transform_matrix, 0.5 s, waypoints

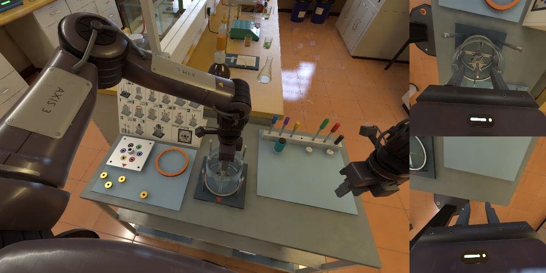R 431 -280 272, 0 0 -100, 36 -93 0, 34. L 493 59 179, 0 0 -100, 99 16 0, 60. Base. Camera 129 20 750, 60 19 -78, 29 -96 0
right matrix: 0.934 0.357 0.003 0.431 0.357 -0.934 -0.001 -0.280 0.002 0.002 -1.000 0.272; gripper: 0.034
left matrix: -0.165 0.986 0.003 0.493 0.986 0.165 0.001 0.059 0.000 0.003 -1.000 0.179; gripper: 0.060
base: 0.000 0.000 0.000

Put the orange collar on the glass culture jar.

right matrix: 0.934 0.357 0.003 0.431 0.357 -0.934 -0.002 -0.280 0.002 0.003 -1.000 0.272
left matrix: -0.229 0.973 0.005 0.479 0.973 0.229 0.002 0.130 0.001 0.005 -1.000 0.198; gripper: 0.049
